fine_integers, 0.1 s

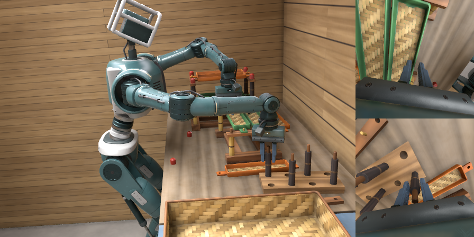R 541 -422 897, 0 0 -100, -95 33 0, 27. L 441 -81 972, 0 0 -100, -100 -6 0, 18. Base. Camera 272 -1648 1478, -4 95 -31, 100 1 -8
54060,-42206,89661,18215,-25575,26,2712,44085,-8134,97164,-22891,21514,15,1792,0,0,0

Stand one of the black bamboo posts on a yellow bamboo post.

54056,-42196,89685,18217,-25577,20,62,44085,-8139,97169,-22888,21505,36,1792,-4,-9,0
